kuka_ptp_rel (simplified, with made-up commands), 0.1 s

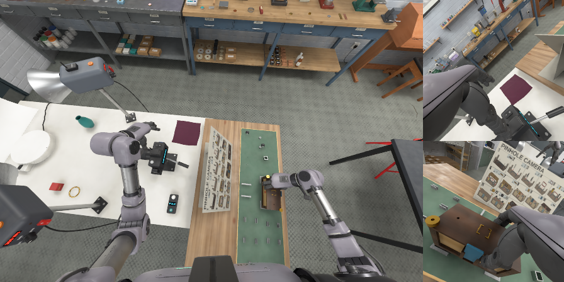R joints -20 38 101 75 -78 -79, 242 -350 95, -16 4 -99, 18 98 1, 60, tips 15 9 124, 24 84 125, 5 84 125, -12 43 56, -28 40 51. L joints 8 10 122 21 -94 -10, 480 270 319, 0 0 -100, -94 34 0, 96, tips 15 12 123, 26 -105 124, 5 -106 125, -16 -106 122, -40 -102 103. Torso joints 732. Base. Head -3 69. Camera 216 -3 939, 36 -2 -93, -5 -100 0

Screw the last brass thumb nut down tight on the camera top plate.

R: PTP_REL {A1 0.16, A2 -0.29, A3 -0.30, A4 -0.22, A5 -0.22, A6 -0.10}
R: GRIP(45.3)
